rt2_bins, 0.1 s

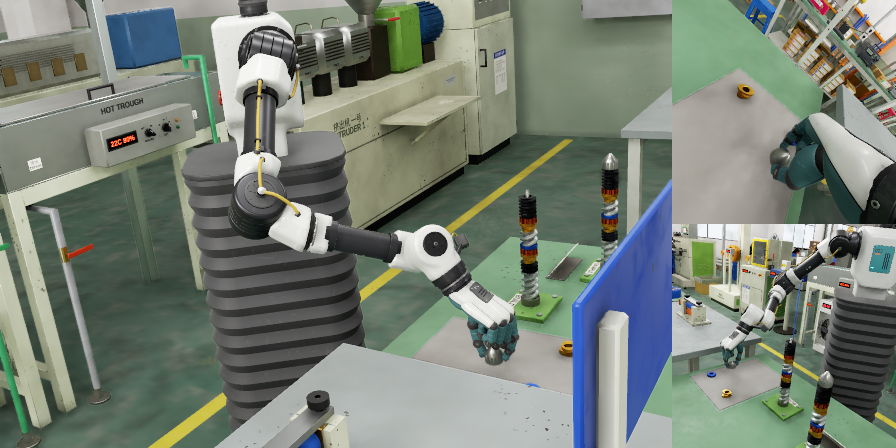R 344 -549 48, 0 0 -100, 81 -58 0, 14, tips 15 27 124, 16 67 125, 6 45 63, -10 42 56, -22 42 51. Base. Camera 38 -1714 728, 4 94 -33, 99 -8 -11

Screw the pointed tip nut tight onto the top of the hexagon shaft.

0 136 136 140 127 129 139 255 128 127 128 128 128 128 128 128 128 128 128 128 128 128 128 128 128 128
